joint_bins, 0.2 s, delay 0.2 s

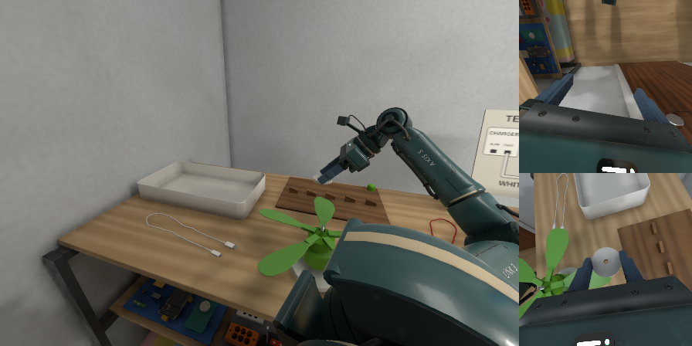R joints 112 126 -77 97 -72 90 -38, 230 -619 182, 65 15 -75, 23 -97 0, 49. L joints 138 29 -119 76 -51 98 -141, 485 191 287, 0 0 -100, 0 100 0, 110. Torso joints 266. Base. Head -55 24. Camera 82 -76 428, 52 -75 -41, -82 -57 0

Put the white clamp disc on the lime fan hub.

128 145 134 147 153 147 110 90 128 128 128 128 128 128 128 255 128 128 128 128 128 128
